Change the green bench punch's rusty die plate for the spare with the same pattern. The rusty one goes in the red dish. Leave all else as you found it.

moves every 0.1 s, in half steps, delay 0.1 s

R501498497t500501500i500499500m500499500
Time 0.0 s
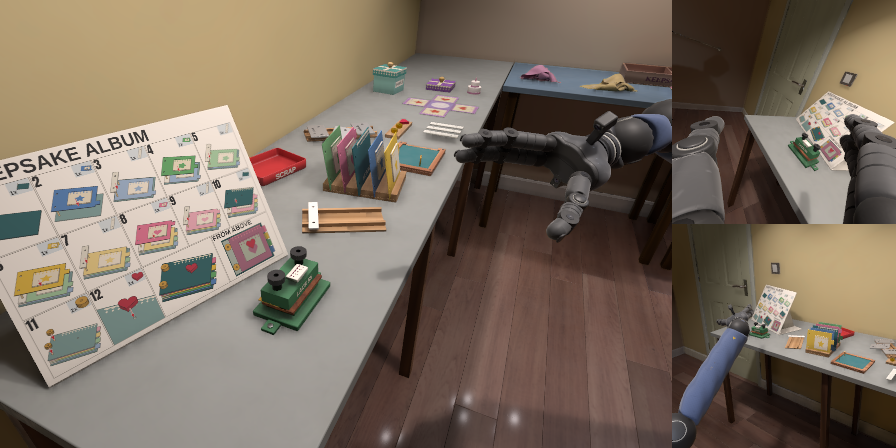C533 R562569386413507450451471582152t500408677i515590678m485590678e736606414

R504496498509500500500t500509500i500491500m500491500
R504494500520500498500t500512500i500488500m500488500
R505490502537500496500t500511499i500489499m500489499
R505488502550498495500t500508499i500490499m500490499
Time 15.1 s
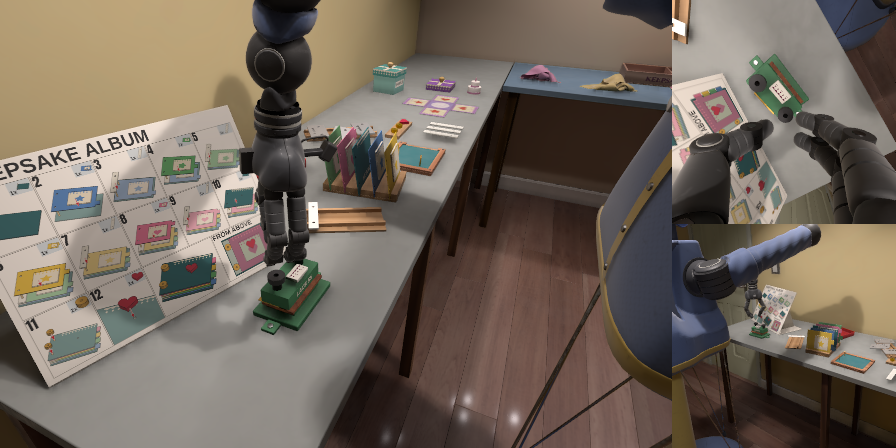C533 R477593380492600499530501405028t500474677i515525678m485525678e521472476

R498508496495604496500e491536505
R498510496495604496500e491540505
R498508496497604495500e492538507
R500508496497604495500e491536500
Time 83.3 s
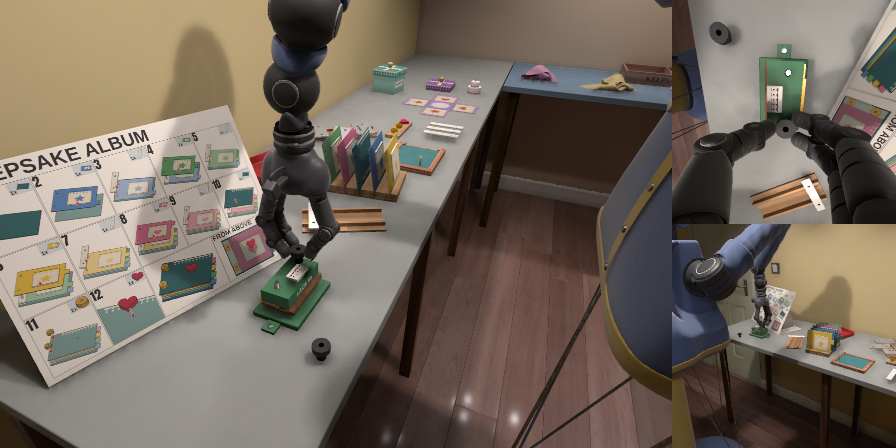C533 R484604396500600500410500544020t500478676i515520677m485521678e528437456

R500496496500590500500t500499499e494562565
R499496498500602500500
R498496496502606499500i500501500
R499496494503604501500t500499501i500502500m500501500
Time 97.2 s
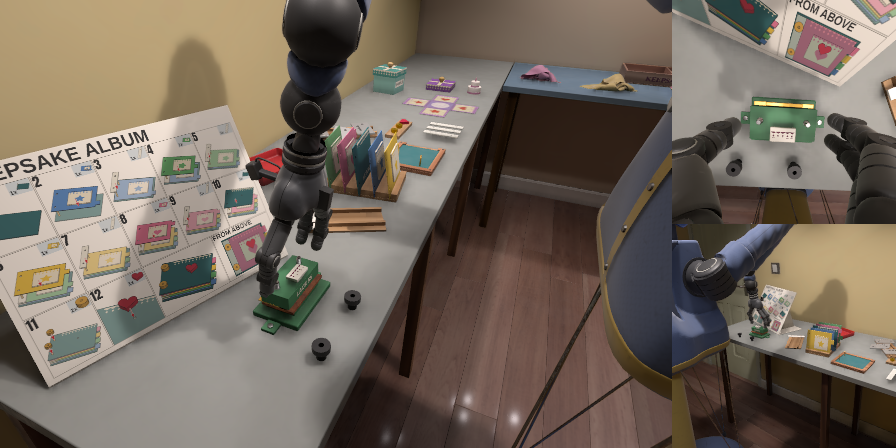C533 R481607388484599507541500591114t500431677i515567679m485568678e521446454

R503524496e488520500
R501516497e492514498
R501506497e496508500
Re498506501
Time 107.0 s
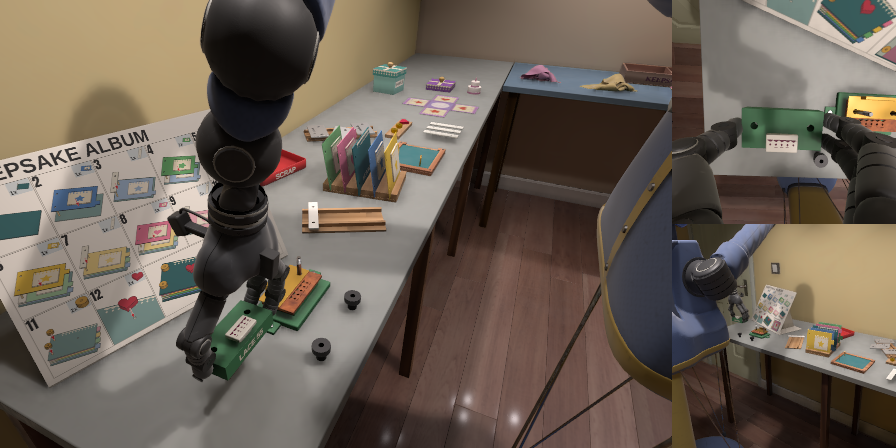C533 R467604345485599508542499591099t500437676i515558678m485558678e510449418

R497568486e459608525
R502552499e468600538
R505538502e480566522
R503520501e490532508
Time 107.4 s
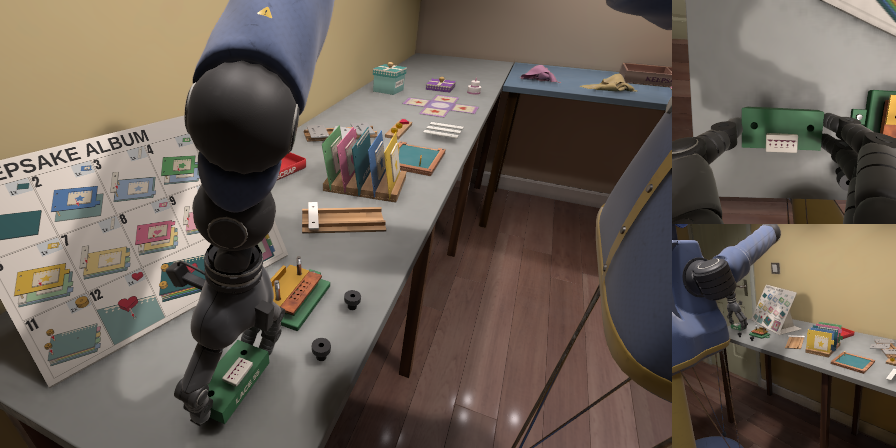C533 R466618342485599507542500591099t500437677i515558678m485558678e502468419

R504510498
hold
hold
hold
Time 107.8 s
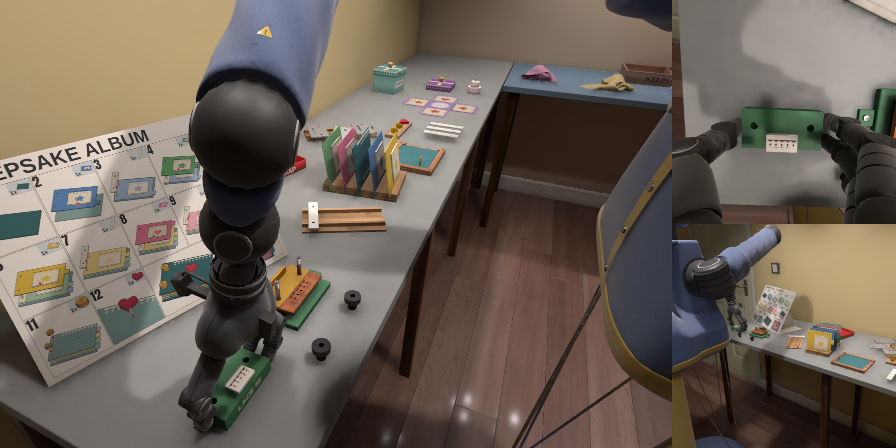C533 R466621341484599507542500591099t500437677i515558678m485558678e501472420

R500496500
hold
R501496502
hold
hold
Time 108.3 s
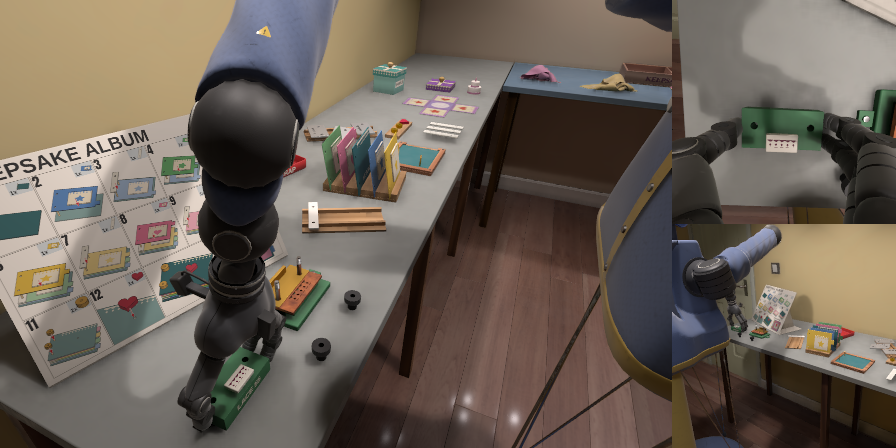C533 R466621342484599507542500591099t500437677i515558678m485558678e501472420

hold
R502498499t500505500i500496500m500496500
Rt500499500i500499500m500499500
Rt500499500i500502500m500502500
Rt500498500i500503500m500503500
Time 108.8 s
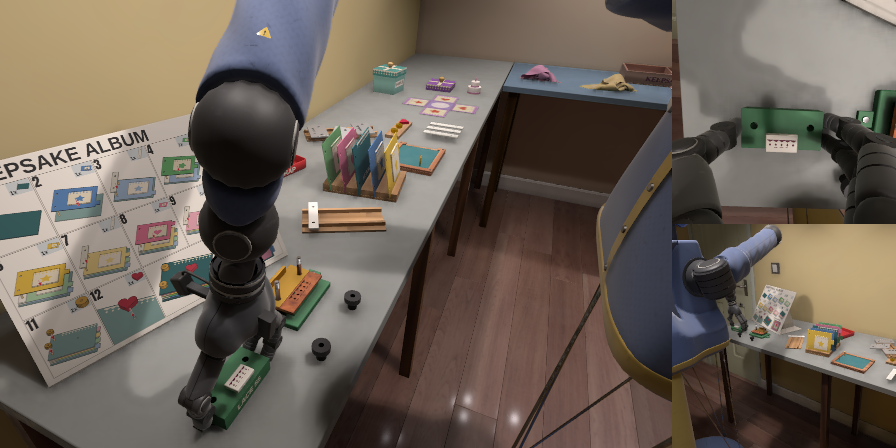C533 R466621342484599507542500591100t500436676i515558678m485559678e501472420

Rt500497500i500504500m500504500
Rt500496500i500505500m500505500
Rt500498500
Rt500501500i500503500
hold
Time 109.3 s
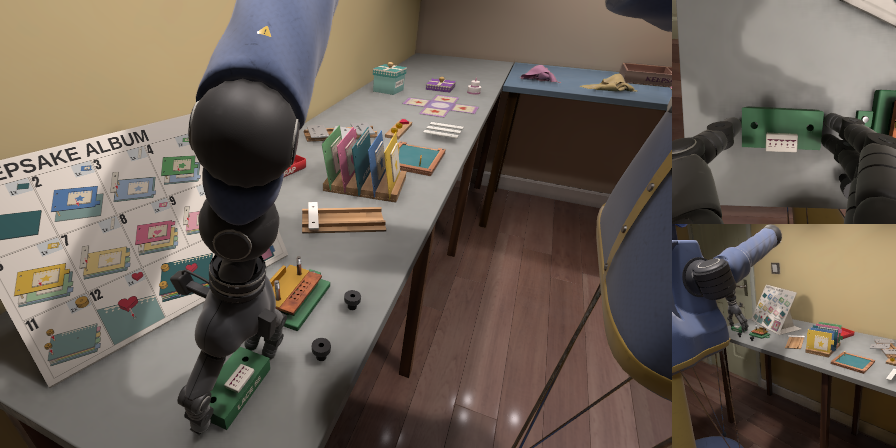C533 R466621342484599507542500591110t500432676i515564678m485564678e501472420

hold
R502490499
R502478499
R502466499498506501500t500510500i500492500m500492500
R502458499495518503500t500514500i500488500m500488500
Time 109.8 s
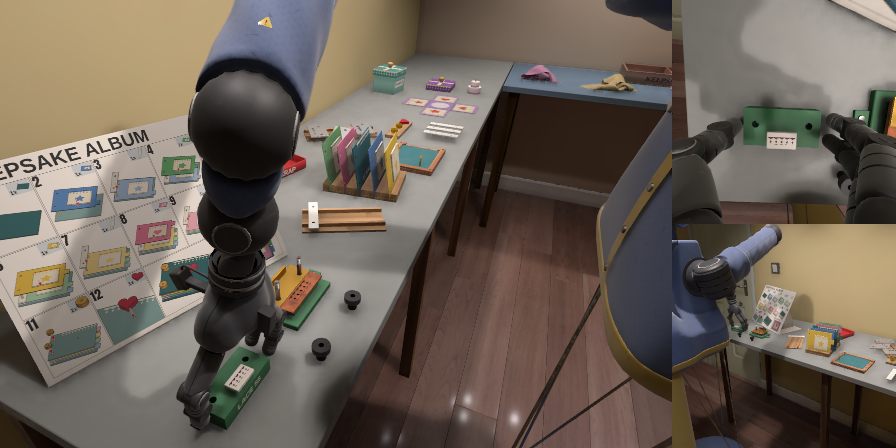C533 R466619342484599507542500591109t500433676i515565678m485565678e501471420

R501454502493528504500i500488500m500488500
R502456504491532505500i500488500m500488500
R503456505489532506500t500503500i500488500m500488500
R504458511489534506500t500503500i500488500m500488500
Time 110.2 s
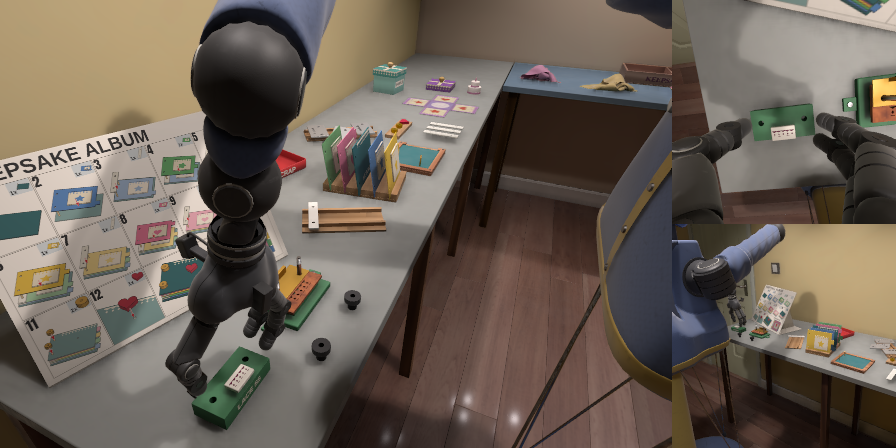C533 R466611342483598505557506582083t500446676i515552678m485552678e503467426

R505460518489536504500t500508500i500488500m500488500
R505466525489538504500t500512500i500488500m500488500e514494551
R506474531489538504500t500512500i500488500m500488500e515498556
R509484536488536502500t500512500i500488500m500488500e515504560
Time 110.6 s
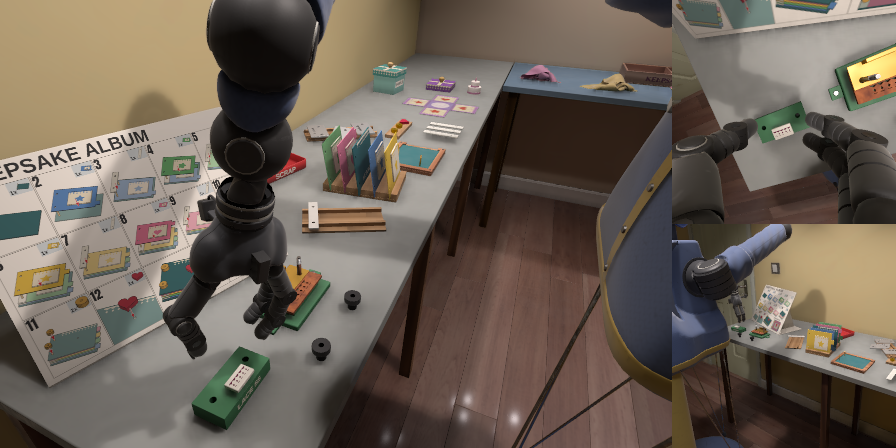C533 R467602347480598501578515561057t500456677i515535678m485535678e506465436

R509492541489532501500t500512500i500488500m500487500e514510563
R508496544491530500500t500512500i500488500m500488500
R509498541493528499500t500512500i500494500m500494500
R508498539492528498500t500512500i500495500m500496500
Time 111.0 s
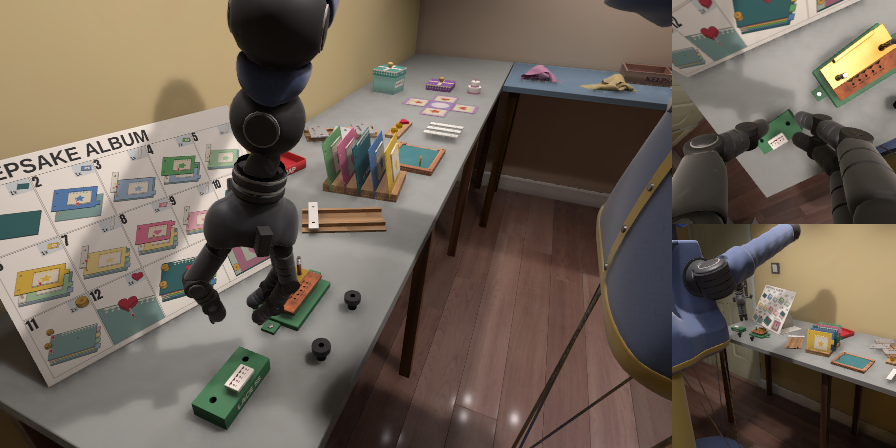C533 R468601356479598499589520540028t500470677i515521678m485521678e509466448

R506498540493528495500t500506498i500493498m500493498
R507498542493528495500t500502500i500498500m500498500
R508498539494528494500t500505498i500496498m500495498
R506498540495530491500t500514496i500491497m500491497
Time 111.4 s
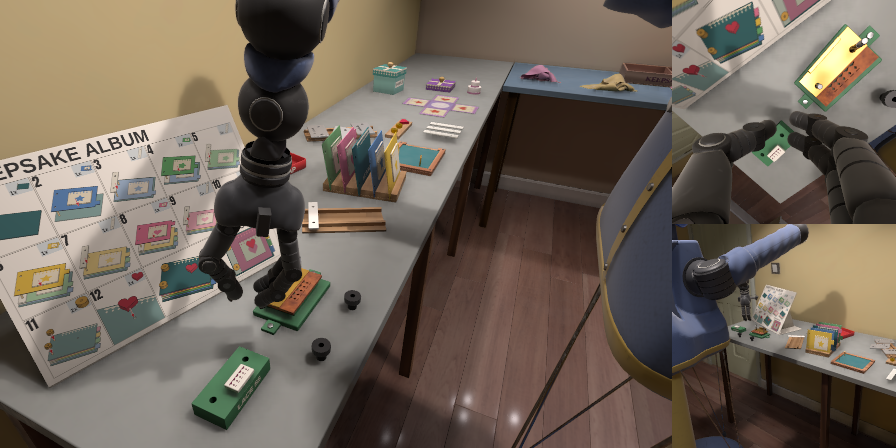C533 R470601365481598497596519520015t500478676i515516678m485516678e513469459

R506498540496530489500t500501500i500499500m500501500
R506498540496528489500t500497503i500504502m500505502e516508537
R506498540497528490500t500494503
R506498540499530489500
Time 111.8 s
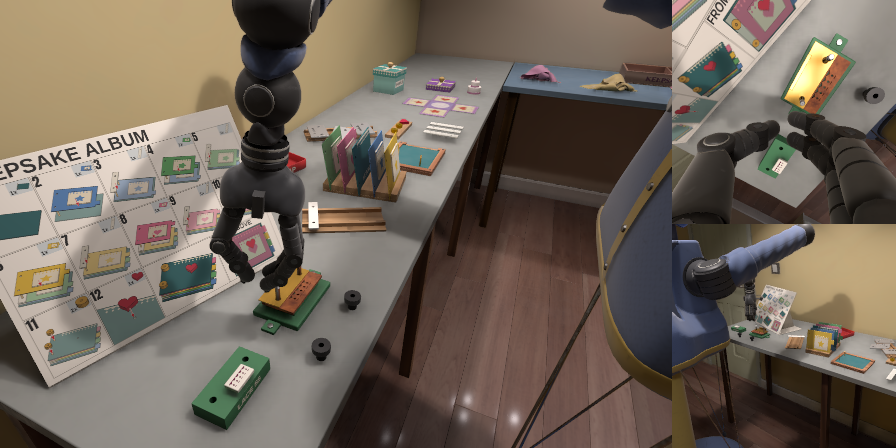C533 R471601374488599497599512498011t500482676i515515678m485516678e516471467

R508498539498530488500t500499500i500502500m500501500
R506498540500528487500
R506498540501528486500
R506498540501530486500
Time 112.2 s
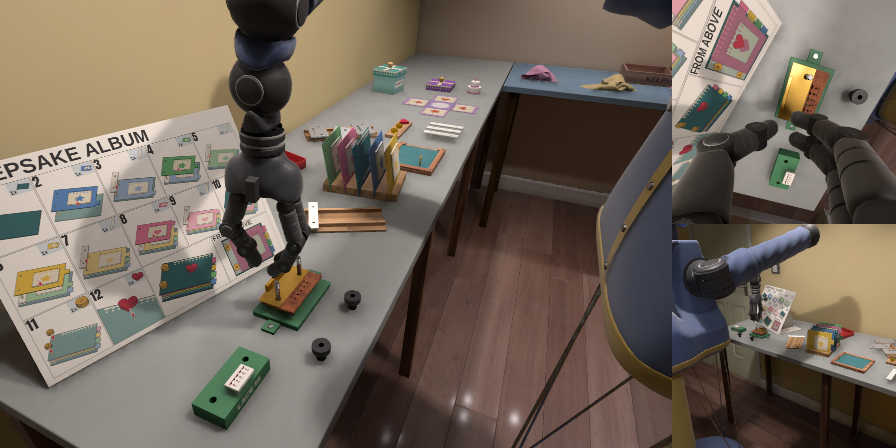C533 R472601382495600497598504480015t500481677i515518678m485518678e519473474

R506498536501528486500
R504498528503522489500
R502498517502514492500
R501498506
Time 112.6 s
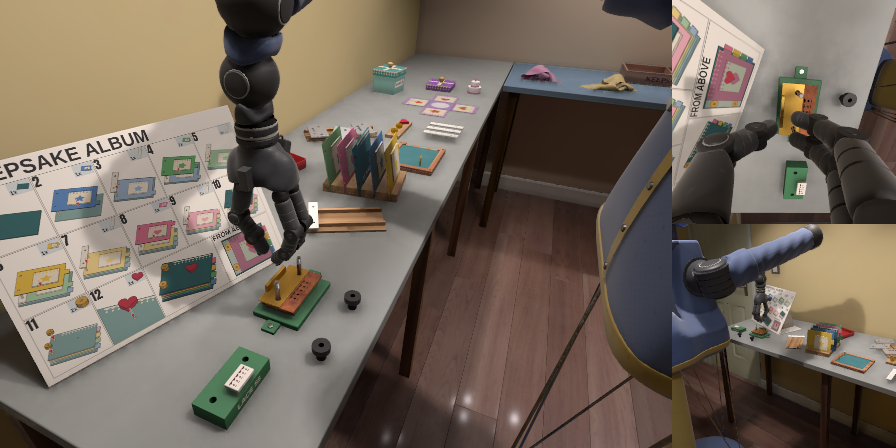C533 R474601390504600498591495460015t500480677i515518678m485518678e521475478

hold
hold
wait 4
R502498495
hold
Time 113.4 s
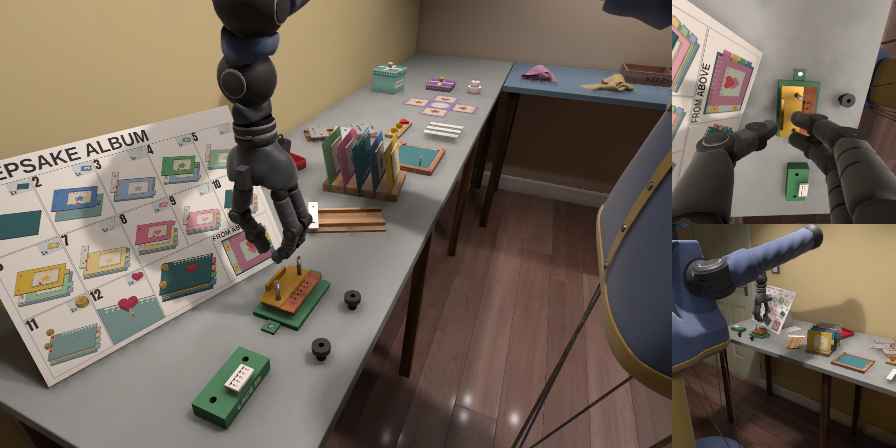C533 R474601391506600498591494459015t500480677i515518678m485518678e521475478

hold
hold
R502508499
R501520497e495510496
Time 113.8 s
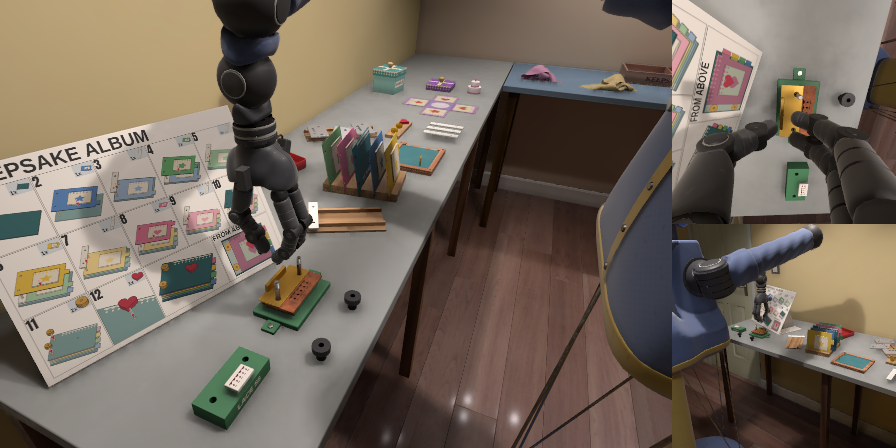C533 R474601391506600498591494459015t500480677i515518678m485518678e521475478

R501536497
R500544496
R501544497
R502536499
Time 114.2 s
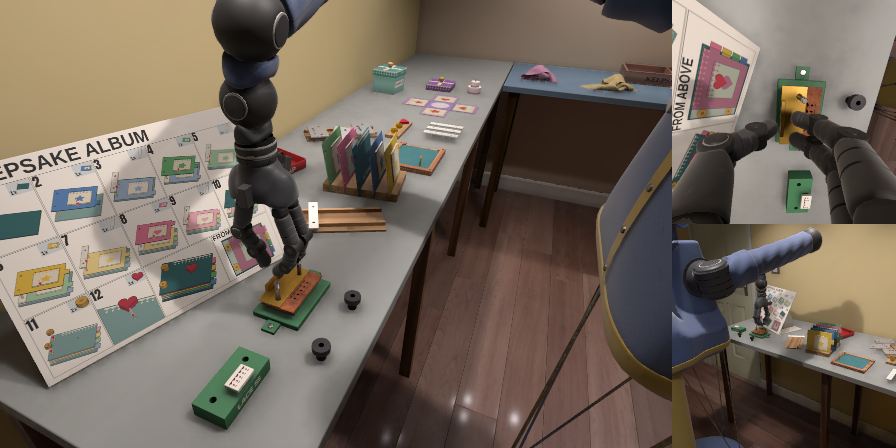C533 R474609390506600498591494459015t500480677i515518678m485518678e520479477

R502526499
R501516497
R500506496
hold
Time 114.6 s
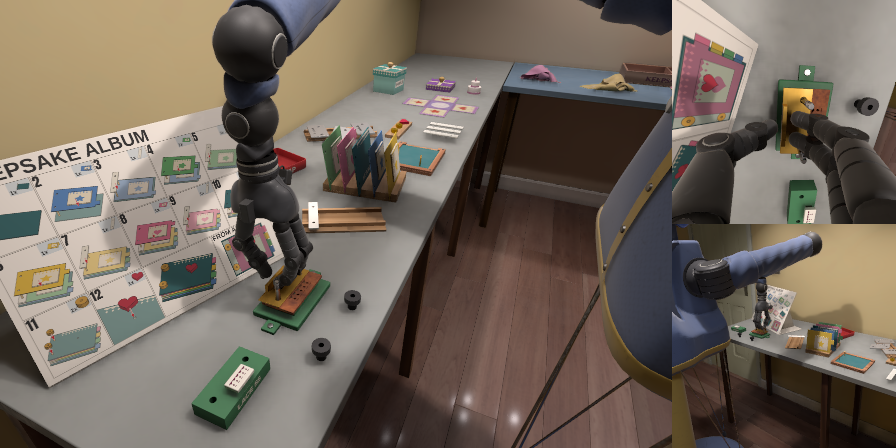C533 R474614391506600498591494459015t500480677i515518678m485518678e518483477

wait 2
Rt500505500i500495500m500495500
hold
Rt500505500i500495500m500495500
Rt500505500i500495500m500495500
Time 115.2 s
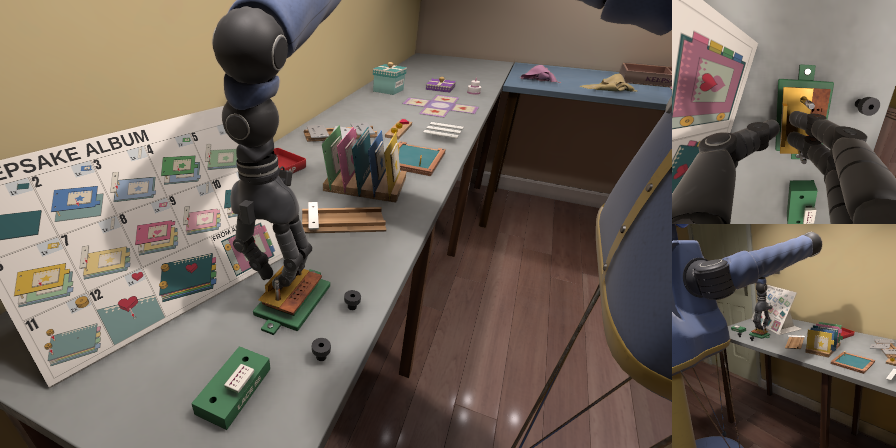C533 R474614391506600498591494459009t500484677i515515678m485515678e518484477

Rt500505500i500495500m500495500
Rt500501500i500499500m500499500
Rt500511495i500492496m500492496
Rt500521489i500484492m500483492
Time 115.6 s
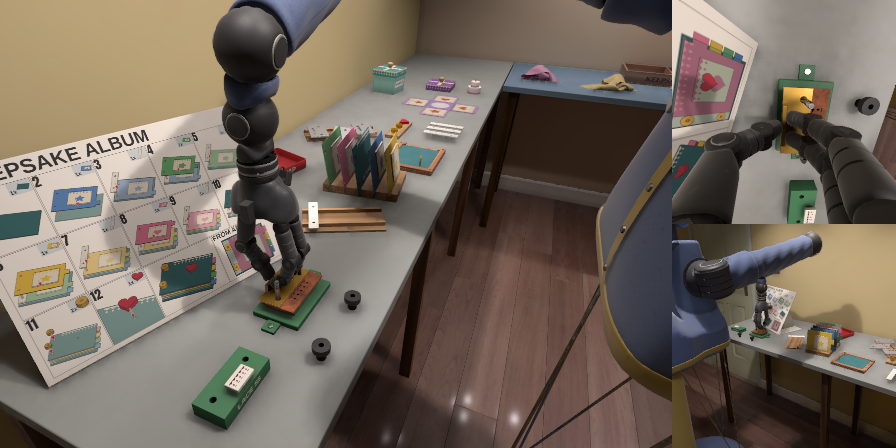C533 R474614390506600498591494459003t500487677i515512679m485512679e518484477

Rt500529483i500477488m500477488
Ri500478489
R501494497m500477489
R501488497
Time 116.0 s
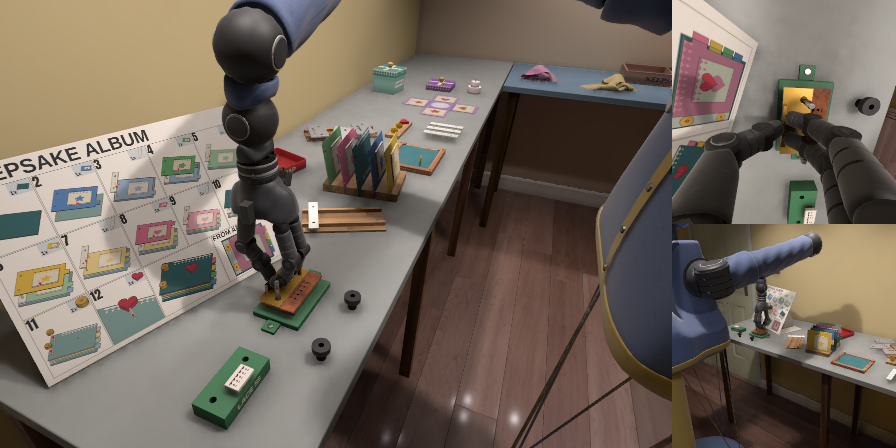C533 R474614391506600498591494459000t500489676i515511677m485511678e518484477

R502480499i500478489
R502470499
R501462497
R501458497
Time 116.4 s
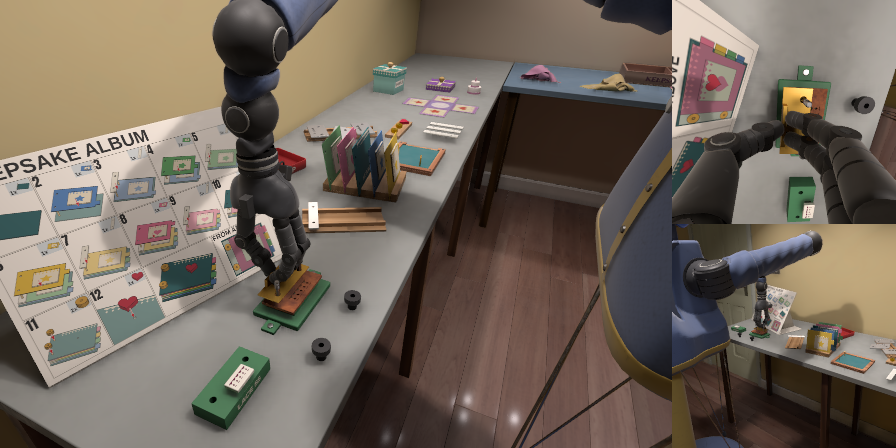C533 R474611391505600498591494459000t500489676i515511677m485511678e519482478

R502462499
R501468497e506476499
R501478497e504484498
R501488497
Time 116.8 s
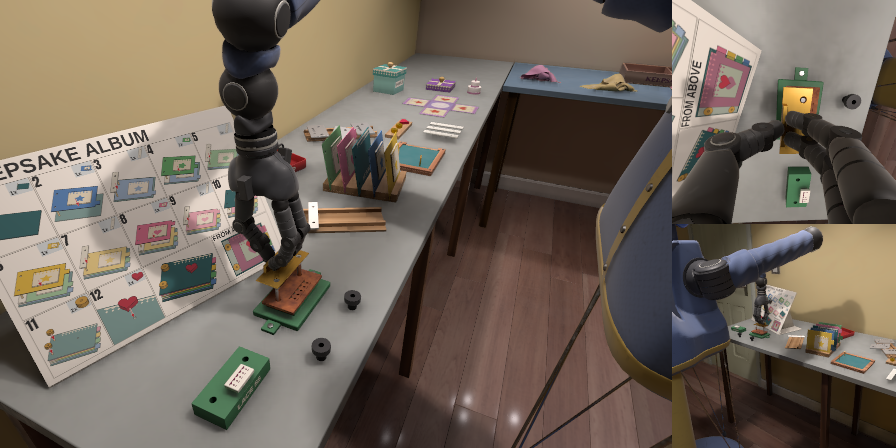C533 R474604391505600498591494459000t500489676i515511677m485511678e521477478

hold
hold
R506490503
R513484511
R530484534
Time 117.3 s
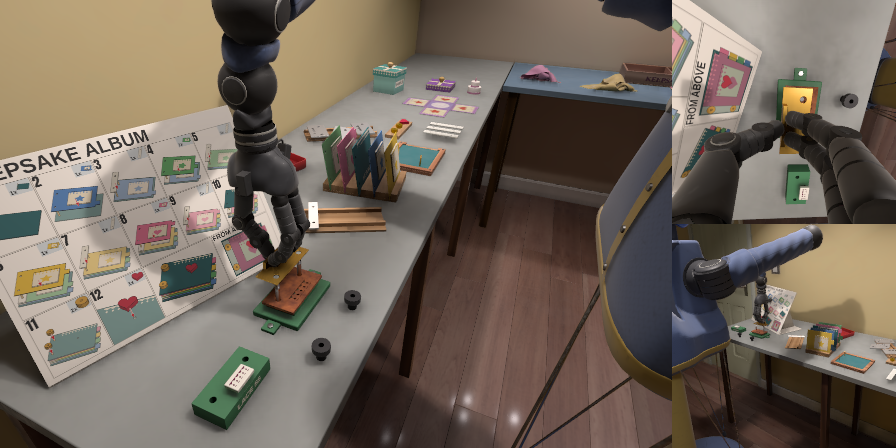C533 R474602391506600498591494459000t500489676i515511677m485511678e521475478

R548492554
R562496571
R567496577e564492575
R568496579
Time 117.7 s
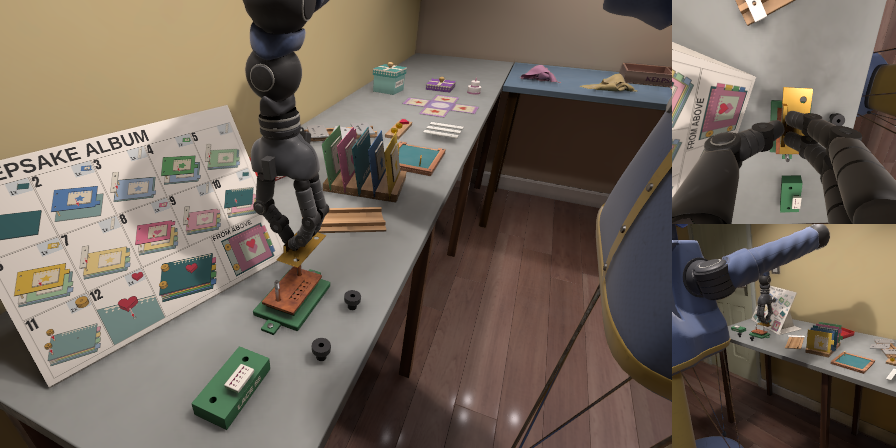C533 R483601401505600498591494459000t500489676i515511677m485511678e530474489

R567500577
R560524568
R549550555
R529570532e513546527
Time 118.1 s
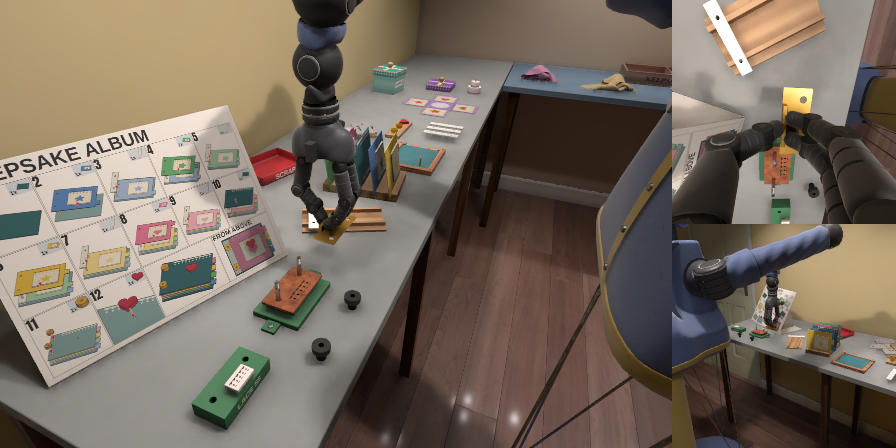C533 R497602418505600497591495459000t500489676i515511677m485511678e544475504

R513572511e493546508
R504560500e488542502
R501544497e493534504
R502526499
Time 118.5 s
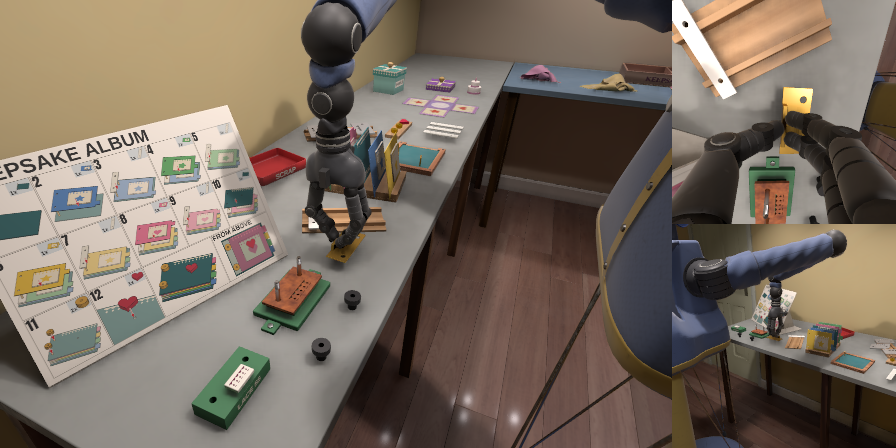C533 R501616422506600497591494459000t500489676i515511677m485511678e544484508

R502514499
hold
hold
hold
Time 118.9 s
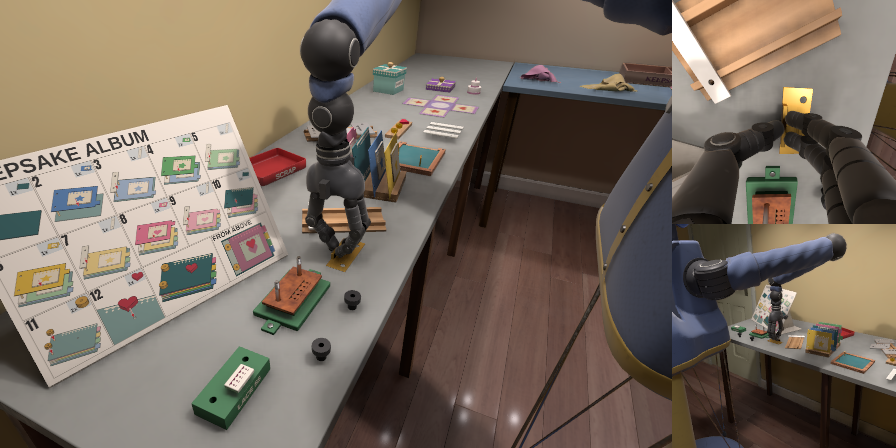C533 R501621423506600498591494459000t500489676i515511677m485511678e543487508

hold
R501498497t500521489i500483492m500482492
Rt500507497i500494498m500494498
Rt500499500i500501500m500501500
Rt500498500i500502500m500502500
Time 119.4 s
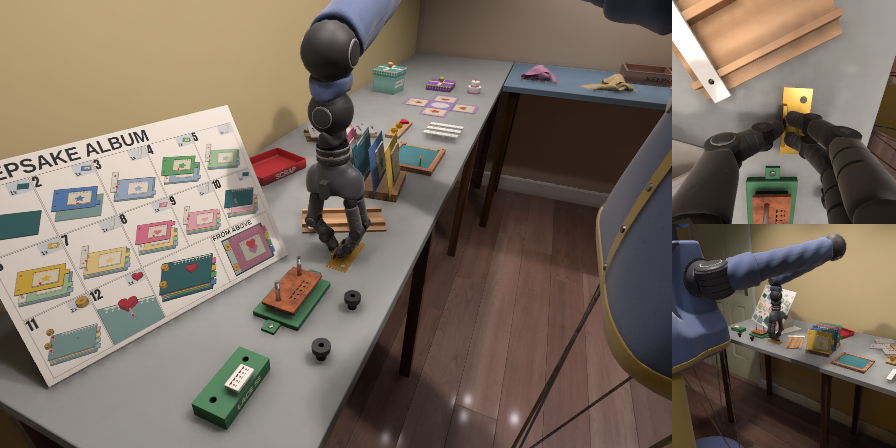C533 R500622422506600498591494459000t500489676i515511677m485511678e543487507

Rt500498500i500503500m500503500
Rt500497500i500503500m500503500
hold
Ri500502500m500502500
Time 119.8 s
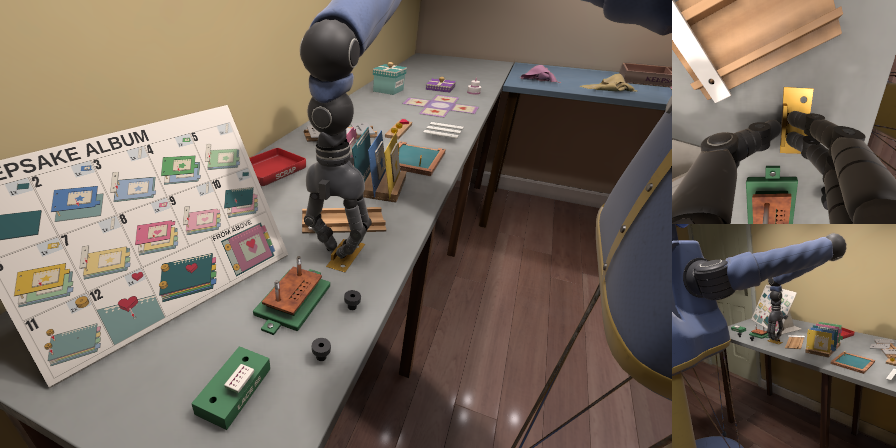C533 R500621422506600498591494459009t500484676i515515678m485515678e543487507

Rt500499500m500502500
Rt500499500i500501500
R501496497t500499500i500501500
R501486497t500499500
R501472497t500495500i500504500m500504500
R503448496501500506500t500487500i500513500m500512500
R501426493501500511500t500481500i500519500m500518500
